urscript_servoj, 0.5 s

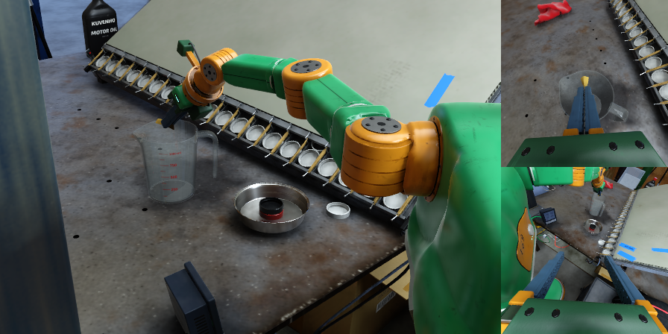R joints 49 61 11 144 -56 88 5, 246 -85 326, 29 75 -60, 96 -27 12, 80. L joints 91 14 101 40 88 37 -10, 534 520 170, 50 53 -69, 72 -69 0, 2. Torso joints 892. Camera -499 283 640, 88 6 -48, 8 -100 2
servoj([0.8629, 1.0628, 0.1869, 2.5144, -0.9787, 1.5313, 0.0834]) # right
rq_move(0) # right
servoj([1.5864, 0.2367, 1.7715, 0.6906, 1.5331, 0.6466, -0.1806]) # left
rq_move(250) # left
set_torso([0.892])

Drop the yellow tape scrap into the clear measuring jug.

servoj([0.8608, 1.0626, 0.1897, 2.5147, -0.9779, 1.5320, 0.0831]) # right
servoj([1.4760, 0.2867, 1.7763, 0.5644, 1.5329, 0.5803, -0.0817]) # left
rq_move(138) # left
